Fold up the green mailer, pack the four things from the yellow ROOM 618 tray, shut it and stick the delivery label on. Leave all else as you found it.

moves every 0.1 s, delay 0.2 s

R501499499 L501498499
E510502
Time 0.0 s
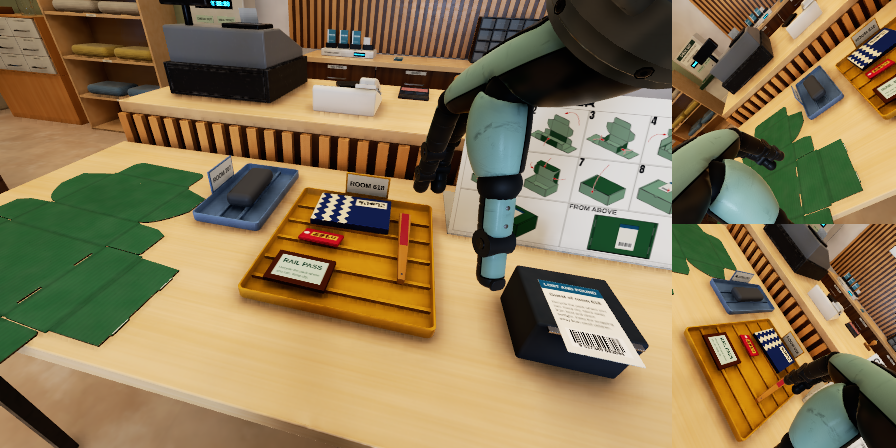C535 R519533290500600500493500600081t513490603i518589604m503590605e594507264 L421526285500600500507500400081t513510603i518411604m503410605e375523222 E495512

E535506
E568511
E598516
E614519
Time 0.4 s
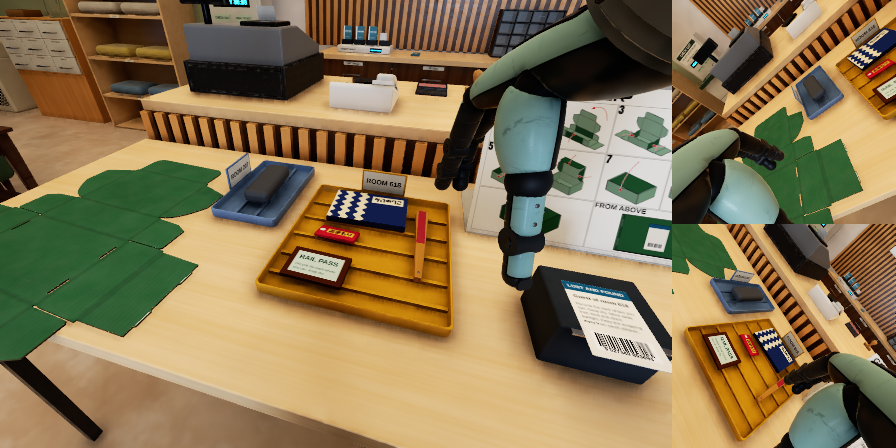C536 R524533289500600499500501600081t513490603i518589604m503590605e596507257 L426526291500600500500500400081t513510603i518411604m503410605e375523232 E500512

E613519
E593515
E560509
hold
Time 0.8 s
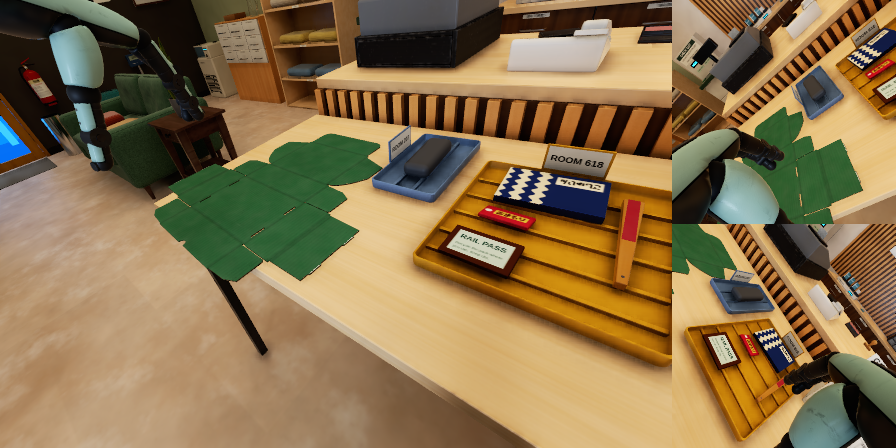C538 R548532272500600499543500590081t513490603i518589604m503590605e600506213 L460525316500600500457500409081t513510603i518411604m503410605e389522284 E527517

hold
hold
hold
hold
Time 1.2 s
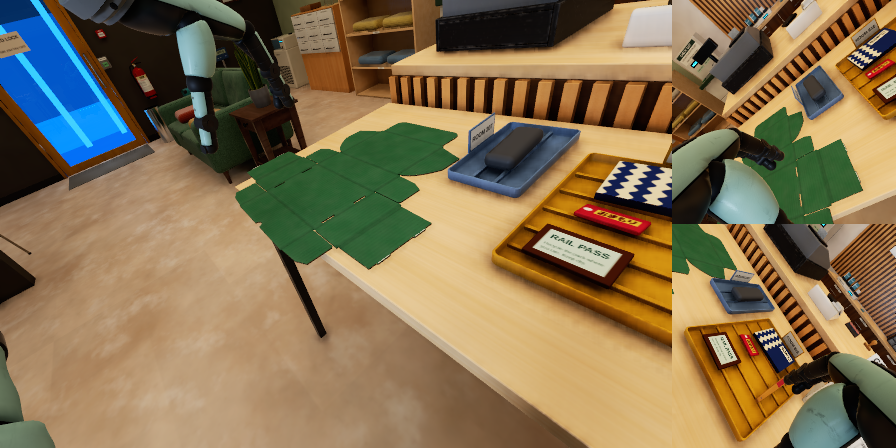C537 R554532265500600499555500583081t513490603i518589604m503590605e597506199 L473525321500600500445500417081t513510603i518411604m503410605e398522299 E536518

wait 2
B500503499
B501508498
B502514497
B502521496
B502527494
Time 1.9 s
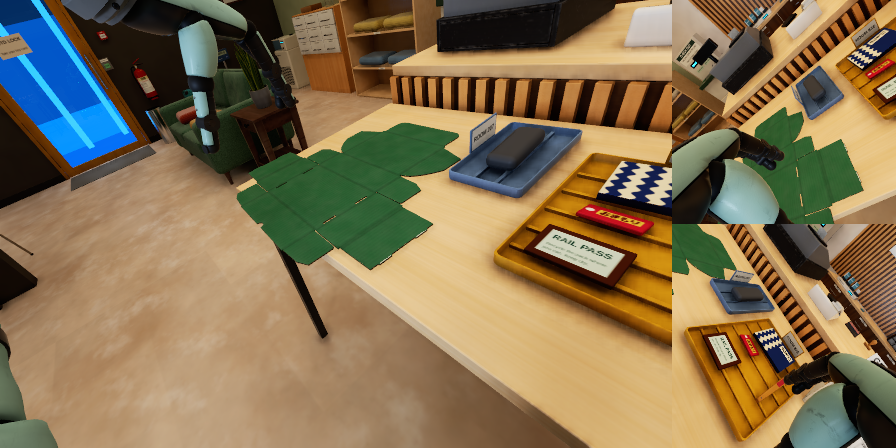C537 R554532265500600500555500583081t513490603i518589604m503590605e595506200 L473524321500600500445500417081t513510603i518411604m503410605e397522301 E536518

B503532493
B504538492
B504544491
B505548490
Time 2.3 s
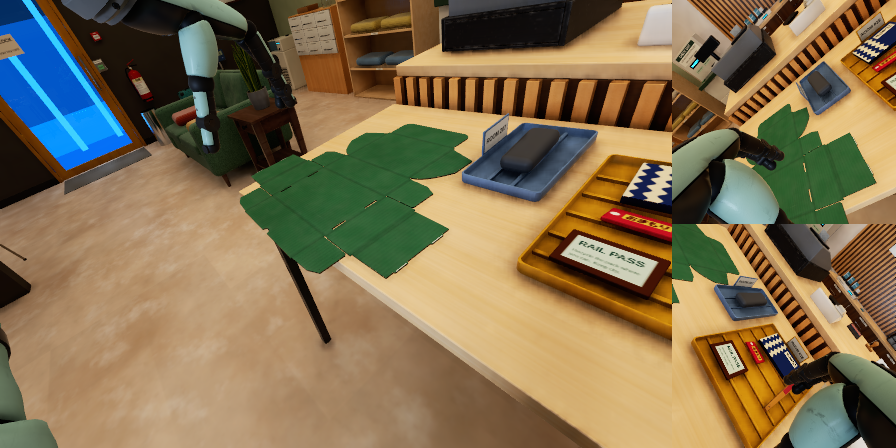C537 R554532265500600500555500583081t513490603i518589604m503590605e596506199 L473525321500600500445500417081t513510603i518411604m503410605e398522300 E536518

B506553489
B506557488
B506560487
B506563486
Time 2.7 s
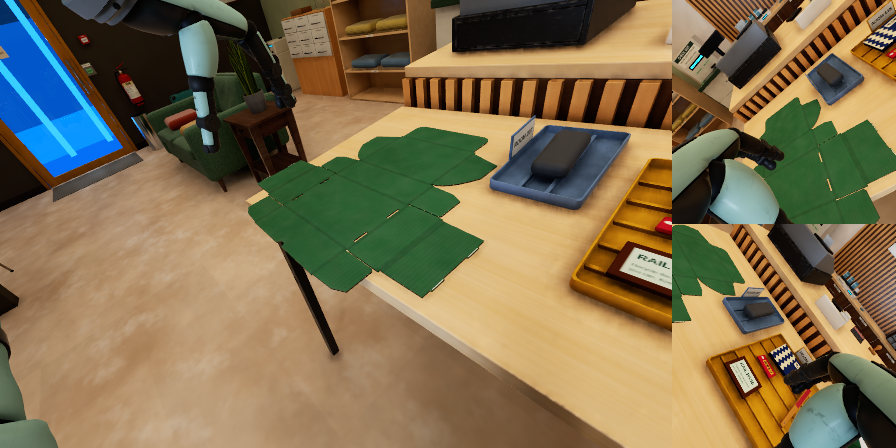C537 R554532265500600500555500583081t513490603i518589604m503590605e594506200 L473525321500600500445500417081t513510603i518411604m503410605e396522302 E536518

B507566486
B507569486
B507570485
B507571484
